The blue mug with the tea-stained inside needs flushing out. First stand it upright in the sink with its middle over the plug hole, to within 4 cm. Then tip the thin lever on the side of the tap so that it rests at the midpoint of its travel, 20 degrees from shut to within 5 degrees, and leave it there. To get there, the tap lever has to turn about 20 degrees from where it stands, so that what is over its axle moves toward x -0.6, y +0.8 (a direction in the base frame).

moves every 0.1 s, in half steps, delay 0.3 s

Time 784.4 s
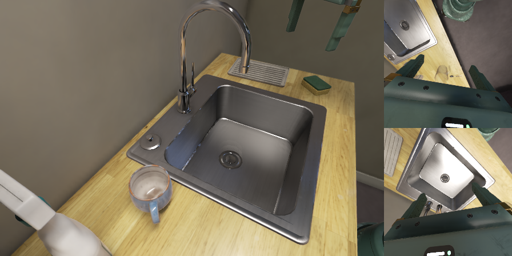C544 R567551372499600500537500407110e634491401 L580518273500600500537500407110e635489234

hold
R500506500 L500506500
R500520500e500512493 L498520499e498516496
R498536499e499530490 L497536498e495532492
R498548496e497546498 L498550496501500498500e491542488
R498550499e495550504 L498552499e492540483
R502544501e498546503 L502544501e492538486
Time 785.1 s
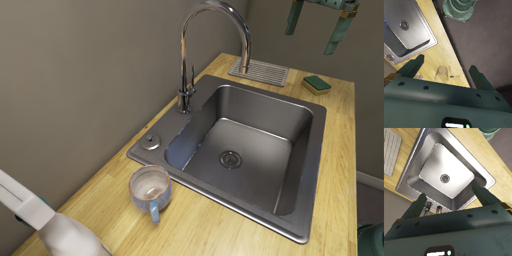C544 R567555372499600500537500407110e634494400 L579523273500600500537500407110e634492233

R503538502e499546502 L506536501e493536489
R504532500e502546501 L504532500e495534492
R503522499e504540498 L504522500499500502500e498530499
R502506501e504520498 L504506500e502514501
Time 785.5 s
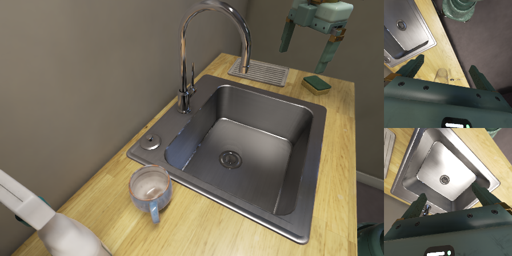C544 R566565372499600500537500407110e633504401 L579533273500600500537500407110e632501229

hold
R504498500
hold
hold
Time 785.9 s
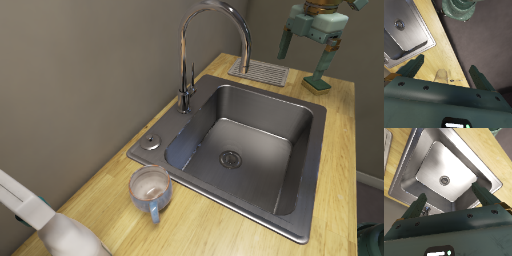C544 R567568371499600500537500407110e634510401 L580535273499600499537500407110e632504229

R491522499499500506500e494528522 L500500500
R482546499498500515500e489556545
R469570500496500526500e491574553
R462588498495502532500e495578551
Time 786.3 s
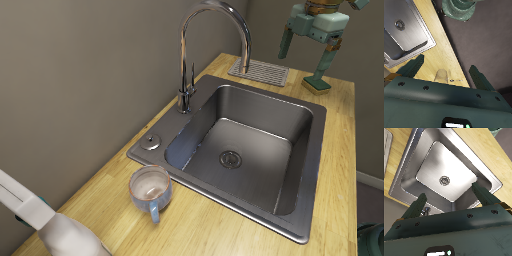C544 R566570371497600499537500407110e634512403 L580535273500600500537500407110e632504229

R459598494494502534500
R458598493494502536500
R453596488494504536500
R447588479494506536500
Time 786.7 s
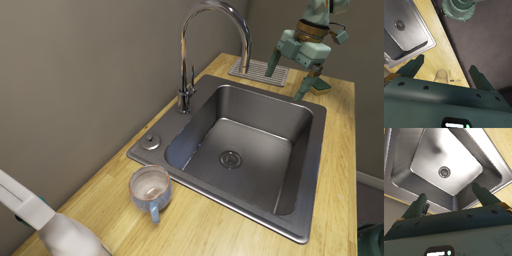C544 R560585371480598497536504407110e632524411 L580535273500600499537500407110e632504229

R436572463496514533500e441562513
R429550447496520530500e414582504
R426522434495526523500e396608493
R425498427497532517500
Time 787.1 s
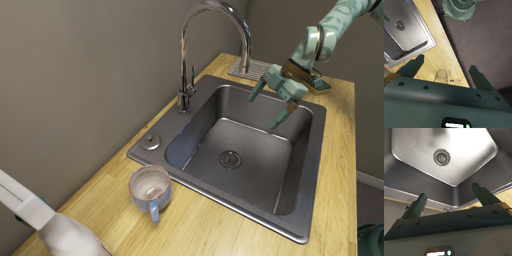C544 R547607367453588495528510405110e624540417 L580535273500600499537500407110e632504229

R427482423499534513500
R430474422498534511500
R431470421497534510500
R434470420498534508500
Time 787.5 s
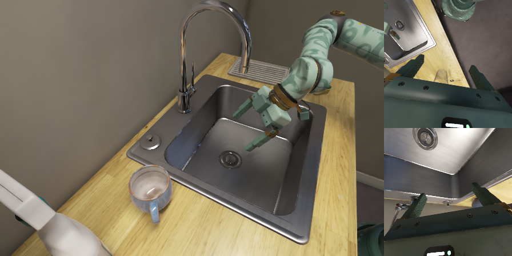C544 R533610353443582503509510401110e606559414 L580535273500600499537500407110e632504229

R434470420498532508500
R434470420498532508500
R436470421498532508500
R436470421498532508500
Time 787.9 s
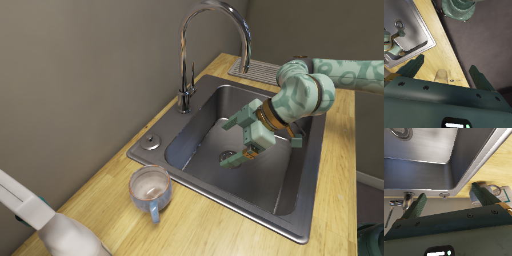C544 R517604334441579517481507402110e577584386 L580535273500600499537500407110e632504229

R433474422498534508500
R432478423498534508500
R429486429498532508500
R430496439498528508500
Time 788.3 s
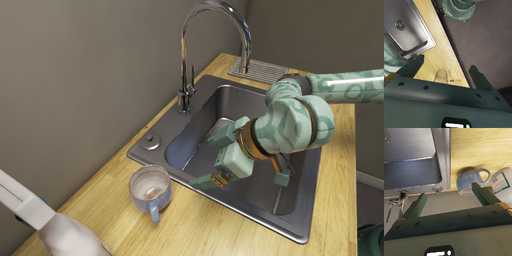C544 R502598316443577530457504410110e565581360 L580535273500600499537500407110e632504229

R442508465497520505500
R460516489498510503500
R479514504499504502500
R492506505
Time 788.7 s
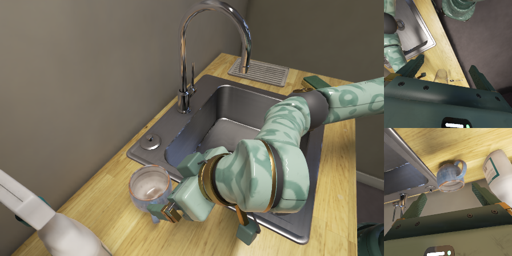C544 R488597303447575541439501420110e562574335 L580535273500600499537500407110e632504229

hold
hold
hold
hold
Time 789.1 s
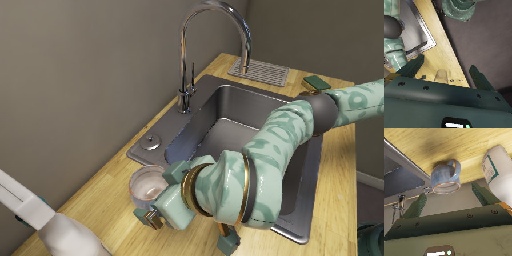C544 R485599304448574541438500421110e562573332 L580535273500600499537500407110e632504229

R502500504
hold
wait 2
R495514509500504500500
R488530516500506500500
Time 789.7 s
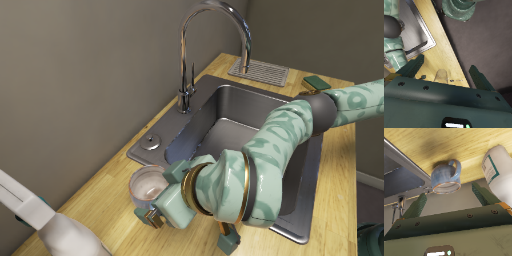C544 R485599304448575541438500421110e562574333 L580535273500600500537500407110e632504229

R480544521500506500500
R476548525500506500500
R474546527
R474540524
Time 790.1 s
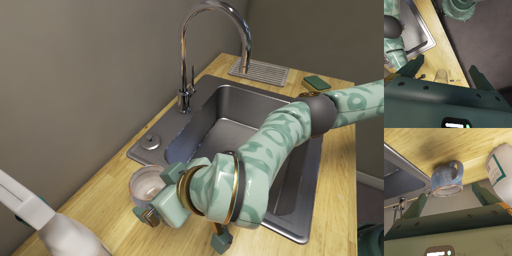C544 R483603306449575543436500423110e563574333 L580535273500600500537500407110e632504229

R476534520
R482526515
R490512508
R498502503
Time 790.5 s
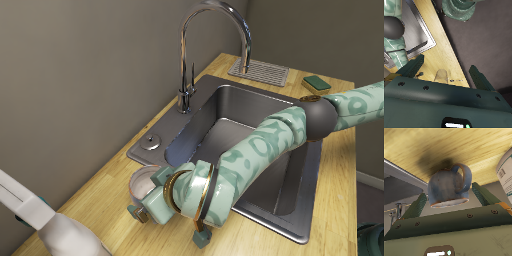C544 R477614313450575544434500425110e563576331 L580535273500600499537500407110e632504229

hold
hold
hold
hold
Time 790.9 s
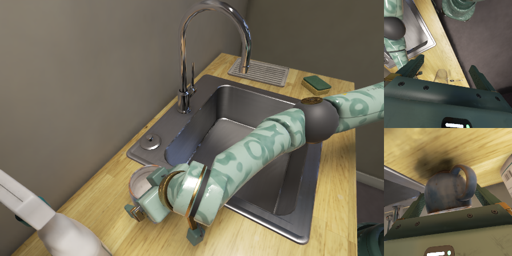C544 R476616314450574544434500425110e563576330 L580535273500600500537500407110e632504229

R501498498
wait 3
R501498498500500500460
R501498498500500500460
R503498499500500500460
R502498501500500500490
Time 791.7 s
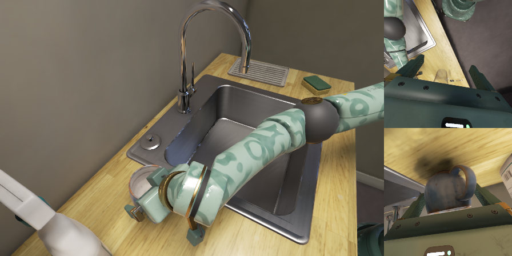C544 R476616313450574544434500425110e563576330 L580535273500600500537500407110e632504229

R503488502500500500490
R504472505500500500490
R517454515
R539438528
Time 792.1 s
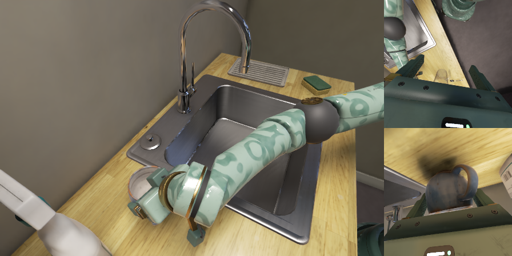C544 R476616313450575544434500425094e563576330 L580535273500600500537500407110e632504229

R559446545
R578472561e510536607
R586494571e520540610
R589502573e527534605
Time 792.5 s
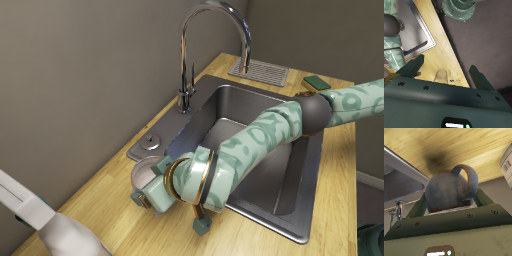C544 R480608316450575544435500424094e562577338 L580536273500600500537500407110e632504229

R586502574503500499500e532518601
R582502573e535486608
R578506576e537458612
R576512579e546462605
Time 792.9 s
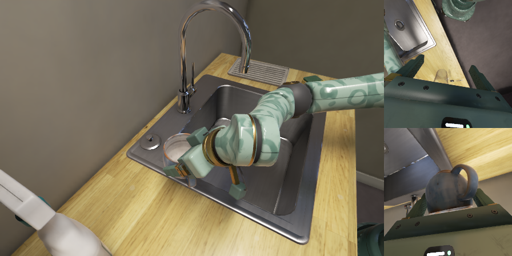C544 R499604332449574543435499424094e568585367 L580536273500600500537500407110e632504229

R571518580499502497500
R566526580
R559538576
R552552572
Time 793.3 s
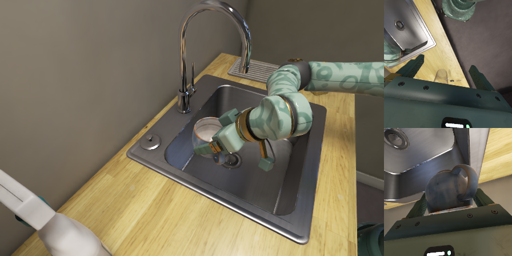C544 R515606348449574543435500424094e578579389 L580535273500600500537500407110e632504229

R544566562
R536576552
R530582544
R524588533498500499500
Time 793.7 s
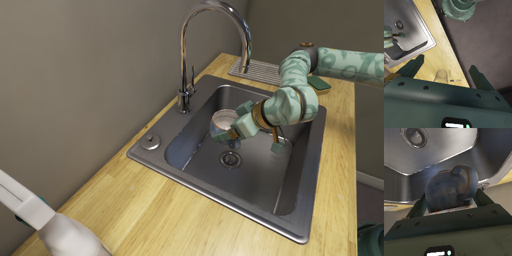C544 R527616364449574544435500424094e592575404 L580535273500600500537500407110e632504229

R522590525
R521590520
R518578516
R514558511
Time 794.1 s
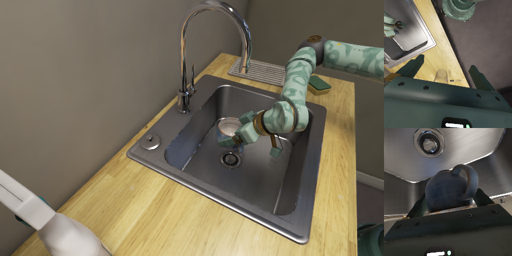C544 R533635373449574543435500424094e598575409 L580535273500600500537500407110e632504229

R509534505
R504512500
R503500499
hold
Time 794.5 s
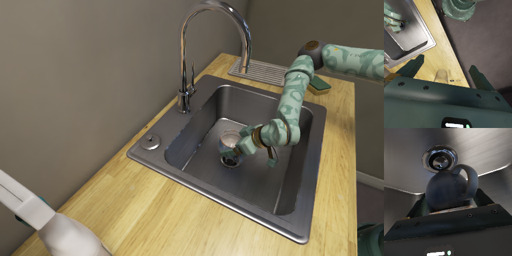C544 R536650376449574543435500424094e598579408 L580535273500600500537500407110e632504229

hold
R500510500500502500500
R500522500
R500528500
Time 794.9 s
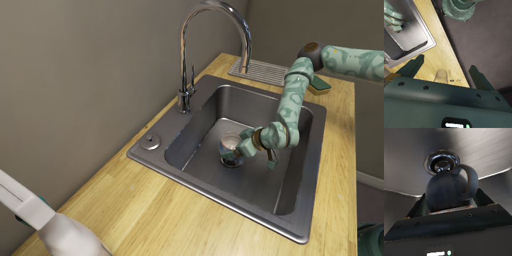C544 R536651376449574543435500424094e598579408 L580535273500600499537500407110e632504229

R502526501
R503520499
R502512501
hold
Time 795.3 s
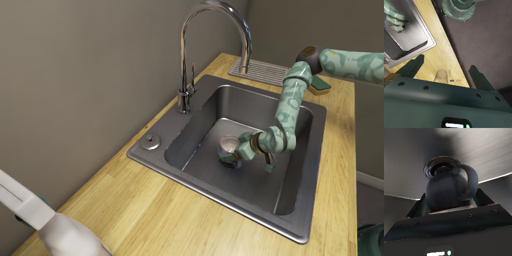C544 R536657376450574544434500425094e598582407 L580535273500600499537500407110e632504229

R503506499
hold
hold
R503506499498500499516
hold
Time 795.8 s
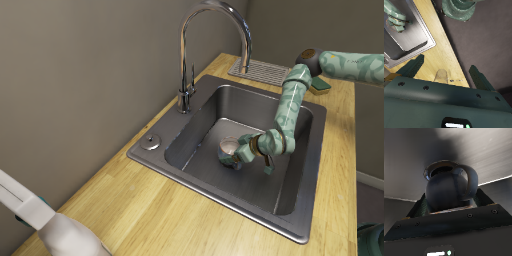C544 R536658376449574544434500425094e597583406 L580535273500600500537500407110e632504229

R500506500
R500500500
R503494499
R503476499
R504452498
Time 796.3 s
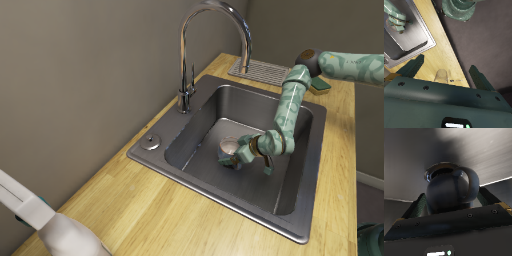C544 R536659376450574544434500425110e597583406 L580536273500600499537500407110e632504229

R507424497
R507404497502498501500
R499396509502494504500
R490398524502490508500
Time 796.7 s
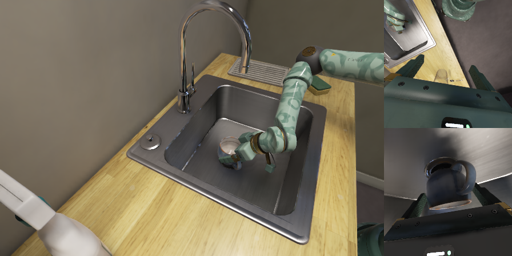C544 R537652376449575544434500424110e599578409 L580535273500600499537500407110e632504229

R476410547502482515500
R465424565505476522500
R460434574507472523500
R459440576504472524500
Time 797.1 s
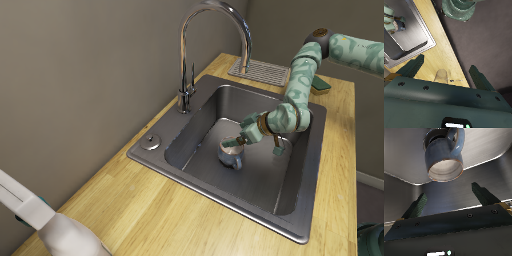C544 R536633378445572542438498422110e603568412 L580536273500600500537500407110e632504229

R457438575504472524500e561434507
R458432573504472524500e556452504
R464422567505476522500
R470412557505478519500
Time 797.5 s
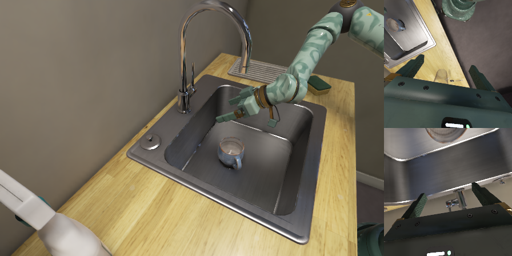C544 R527618393427560532455493411110e616549417 L580535273500600500537500407110e632504229

R480406541503484514500
R486404527501490510500
R492422514
R497446505499498502500
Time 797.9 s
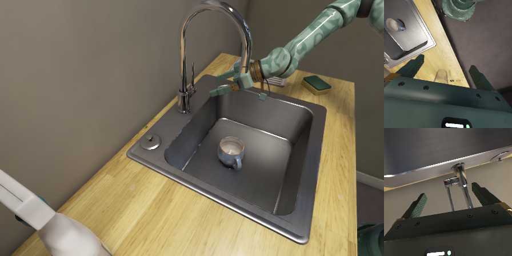C544 R519598409413546518476491403110e629537417 L580535273500600499537500407110e632504229

R499470502
hold
hold
hold
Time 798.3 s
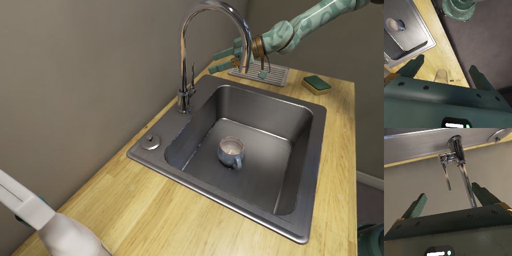C544 R517583411411543515479490403110e632529414 L580535273500600499537500407110e632504229

hold
R487506502502500501460
R471514506502500501460
R458518507500500500460
R456518506500500500463
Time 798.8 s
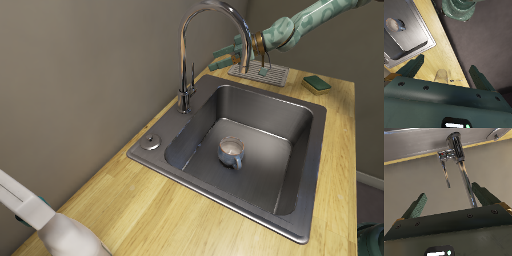C544 R517583412411543515479490403110e630530414 L580535273500600499537500407110e632504229

R461518507
R464516506e464516497
R466514505e467514496
R469514505
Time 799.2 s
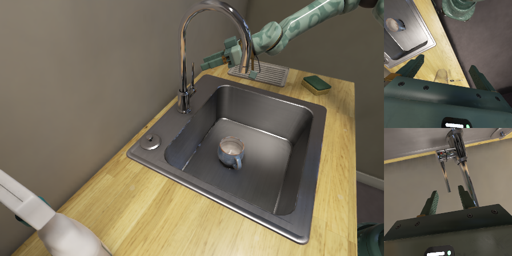C544 R508587413411543515480491403035e622536415 L580535273500600499537500407110e632504229

R472510504
R476510504
R487506502
hold
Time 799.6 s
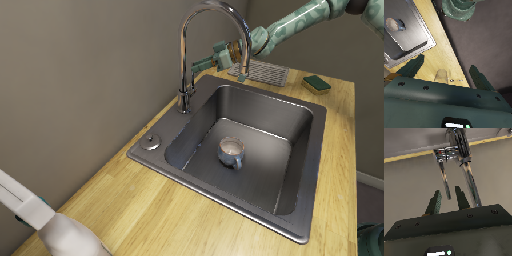C544 R501590414411542515480491403035e617538414 L580535273500600499537500407110e632504229

hold
hold
hold
R500498500500500500466
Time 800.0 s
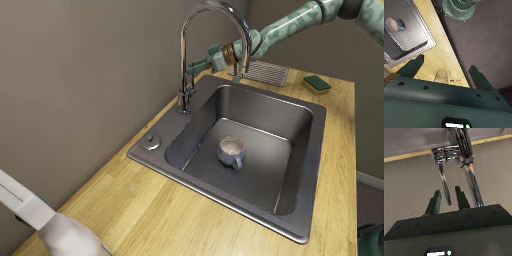C544 R498592415411542515479491403035e614541414 L580535273500600499537500407110e632504229

hold
hold
hold
R503498499501500503500
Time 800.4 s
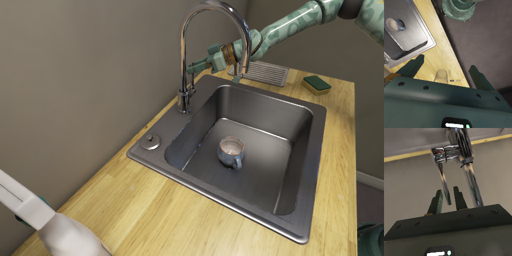C544 R498592415411542515479491403012e614541414 L580535273500600499537500407110e632504229

R507498497502498508500
R510498495503498514500
R518496490506500520500
R524498487509500524500
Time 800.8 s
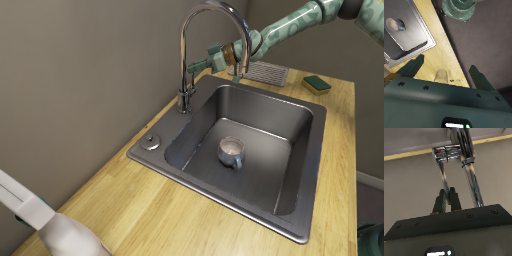C544 R498592415410540516480494402012e615542415 L579536273500600499537500407110e632504229

R530498481512498526500
R536500480513498524500
R536502480513498522500
R533504480511498516500
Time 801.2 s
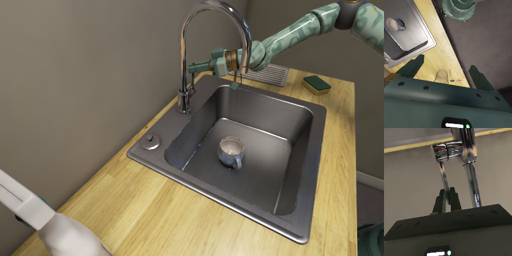C544 R499592414404523519480497402012e618550418 L579536273500600499537499407110e632504229

R530504481508498510500 L507498497
R527506483506498506500
hold
hold
